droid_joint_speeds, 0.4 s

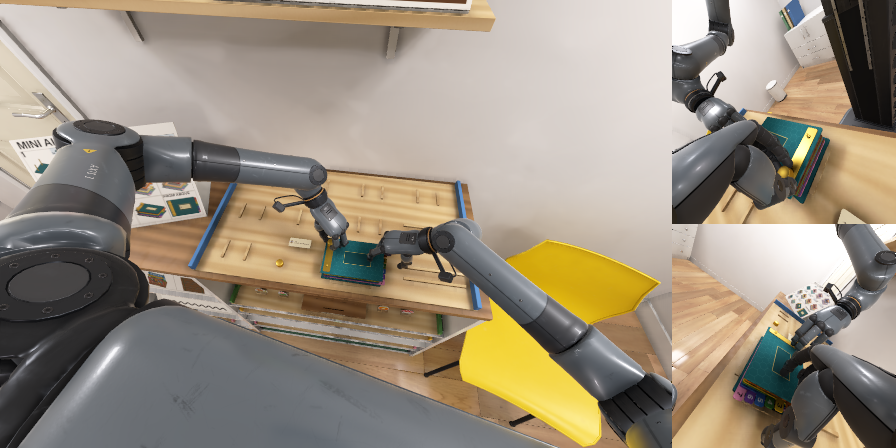R joints 26 39 -51 103 77 -53 -48, 456 -11 58, 0 15 -99, -1 99 15, 47, tips 17 3 123, 27 89 124, 6 44 75, -13 40 67. L joints 57 62 -83 100 115 -51 -80, 457 155 69, 0 0 -100, 36 93 1, 13, tips 17 -33 123, 25 -61 124, 6 -63 124, -14 -43 56. Torso joints 822. Base. Head 19 56. Camera 116 23 704, 53 18 -83, 32 -95 0

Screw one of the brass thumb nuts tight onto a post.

[0.00, 0.00, 0.00, 0.00, 0.00, 0.00, 0.00, 0.53, 0.000, 0.000, 0.000, 0.000, 0.000, 0.000, 0.000, 0.000, 0.000, 0.000, 0.000, 0.000, 0.21, -0.54, -0.05, -0.50, -0.09, -1.06, -1.26, 1.00, 0.001, 0.006, 0.002, 0.001, -0.004, 0.000, 0.000, -0.003, 0.000, 0.000, 0.000, 0.000, -0.001, 0.000, 0.000, 0.000, 0.00, 0.00]
